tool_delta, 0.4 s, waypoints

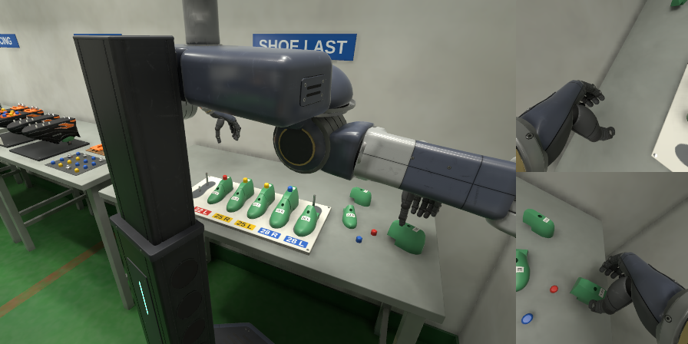R 424 449 627, 0 100 0, 79 0 61, 64, tips 15 7 124, 21 86 125, 4 86 126, -12 86 122, -28 88 109. L -126 389 1091, 0 100 0, -88 0 -48, 60, tips 15 -9 125, 21 -84 125, 4 -84 125, -12 -85 122, -28 -87 109. Base. Camera 545, 0 45 89, 100 0 0

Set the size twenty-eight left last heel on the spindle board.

R499499545500500500501t500499500i500500500m500500500r500500500l500500500 L500500500t500501500i500500500m500500500r500500500l500501500 B500500500
